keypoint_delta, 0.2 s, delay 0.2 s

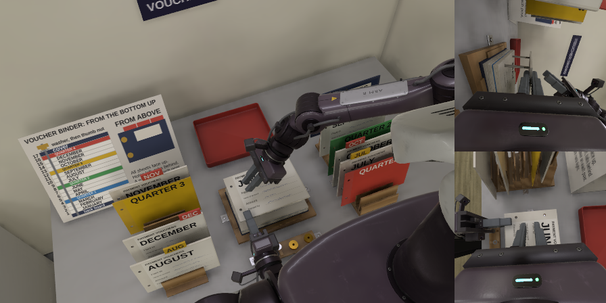R -18 877 502, -54 82 -19, -33 0 94, 16. L -25 933 432, -33 0 94, 0 -100 0, 4. Base. Camera 1034, -7 82 57, 100 9 0

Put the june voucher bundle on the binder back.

R500500500 L500516500501504500497495499 B500500500
